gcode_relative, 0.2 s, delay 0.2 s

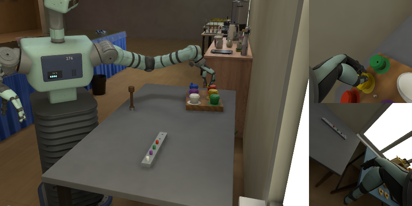R 511 -236 215, 0 0 -100, 82 57 0, 81, tips 13 -10 103, 18 89 104, 3 90 105. L 285 763 128, 0 0 -100, -67 -74 0, 4, tips 13 -30 104, 20 -46 105, 6 -46 105. Base. Camera 1475 -204 575, -83 43 -35, 46 89 0

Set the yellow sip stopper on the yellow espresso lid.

T2 G91 G1 X-5.9 Y10.3 Z-1.1 A0.0 B0.0 C0.0 S0.0
